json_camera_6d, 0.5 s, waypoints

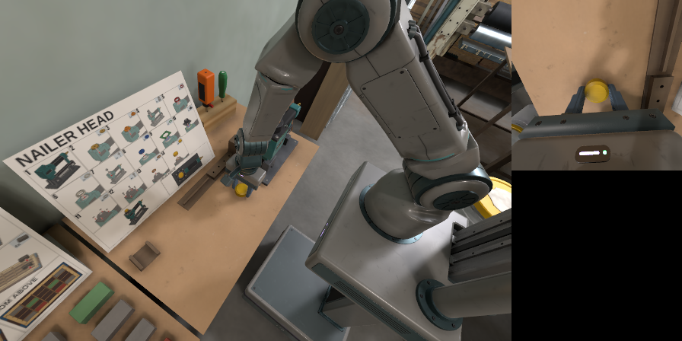R -45 60 745, -16 59 79, -84 -50 20, 43. Base. Camera 650, 16 -59 -79
{"arm": {"position": [-0.045, 0.060, 0.745], "rotation": [-0.515, 0.635, -0.576, -0.843, -0.498, 0.205], "gripper": 0.043}, "base": [0.000, 0.000, 0.000]}

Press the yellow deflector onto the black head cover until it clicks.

{"arm": {"position": [-0.037, 0.033, 0.709], "rotation": [-0.515, 0.635, -0.576, -0.843, -0.498, 0.205], "gripper": 0.037}, "base": [0.000, 0.000, 0.000]}
